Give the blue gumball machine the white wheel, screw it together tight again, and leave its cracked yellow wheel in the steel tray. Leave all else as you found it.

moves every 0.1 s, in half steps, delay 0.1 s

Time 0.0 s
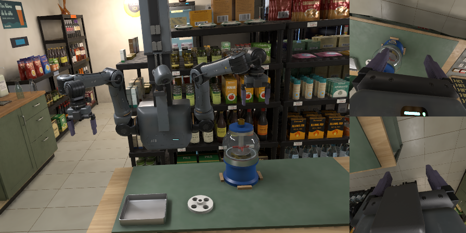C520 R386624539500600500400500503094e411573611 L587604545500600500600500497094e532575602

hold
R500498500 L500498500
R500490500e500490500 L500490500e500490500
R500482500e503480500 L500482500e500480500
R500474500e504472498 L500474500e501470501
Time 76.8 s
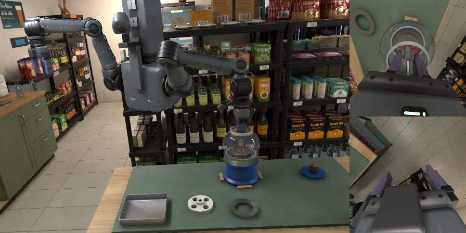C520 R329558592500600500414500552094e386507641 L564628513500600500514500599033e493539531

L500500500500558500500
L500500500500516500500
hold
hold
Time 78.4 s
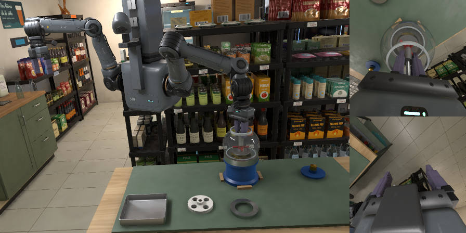C520 R329558592500600500414500552094e386507642 L564628514499600500422499563022e497530537

L500500500501390499500
L501500499500390500500
L501500499499390499500
L501500499499390499500e515478525
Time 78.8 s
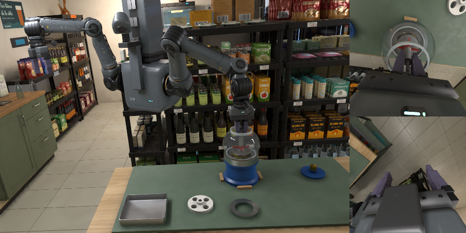C520 R329558592500600500414500552094e386507641 L564628514500600500401500484022e500525542

L501500499500390500500
L501500499500392500500
L501500499500392500500e518480525
L501500499500390500500
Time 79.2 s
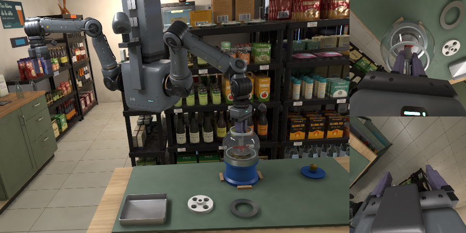C520 R329558592500600500414500552094e386507641 L564628513500600500437500423022e503521546

L501500499501390499500
L501500499501390499500e523482525
L503500500500390500500
L503500500500390500500e507494507
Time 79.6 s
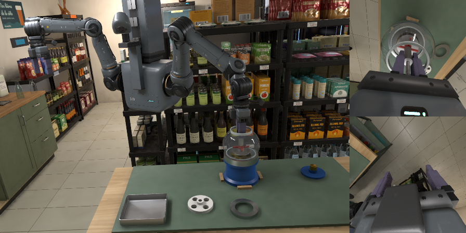C520 R329558592500600500414500552094e386507641 L564628513500600500525500403022e509516554

L503500500501390499500
L500500500501392499500e500500500
L500500500500392500500
L501500501500398500511
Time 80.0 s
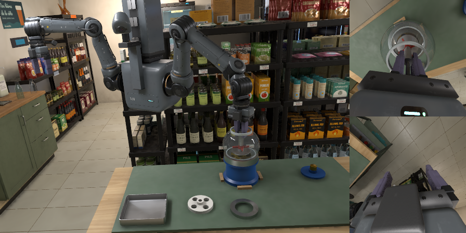C520 R329558592500600500414500552094e386507641 L564628513500600500589500453022e510516555

L501500501501436499500
hold
L500500500500496500500
hold
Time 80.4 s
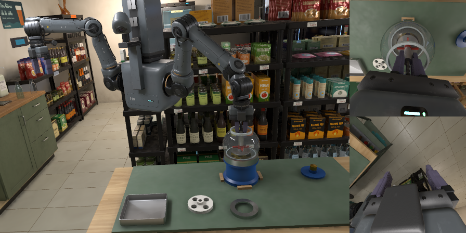C520 R329558592500600500414500552094e386507641 L564628513500600500598500481030e512515556

L500500500
hold
hold
L500500500500546500500
L500500500500594500500
